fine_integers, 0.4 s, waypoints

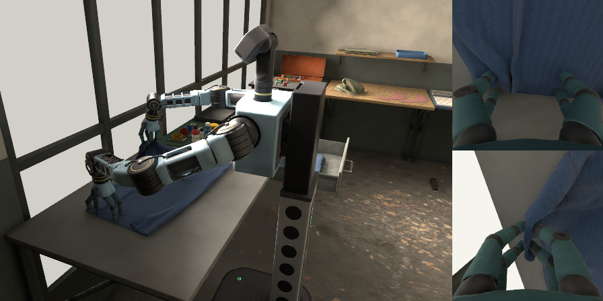R 661 -205 857, 25 -7 -97, -94 23 -26, 0, tips 19 -8 132, 19 8 132, -19 6 133, -19 -9 133. L 573 249 758, 0 0 -100, -100 1 1, 98, tips 19 57 131, 19 -57 131, -19 -57 131, -19 57 131. Base. Camera -223 1137 1512, 31 -86 -40, -94 -35 3
66143,-20496,85661,-18256,23375,-3137,0,1910,-770,13227,1857,769,13248,-1857,645,13278,-1857,-915,13262,57285,24909,75758,22132,-22285,-98,9751,1888,5692,13093,1857,-5679,13111,-1857,-5689,13115,-1857,5676,13088,0,0,0

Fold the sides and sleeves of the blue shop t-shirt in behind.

66147,-20500,85665,-18261,23367,-3148,27,1896,2498,11042,1857,-3599,9562,-1857,-3694,9515,-1857,3394,9657,56325,25080,75745,22059,-22372,-111,9766,1886,5662,13090,1857,-5749,13109,-1857,-5715,13111,-1857,5709,13081,-20,-13,-1
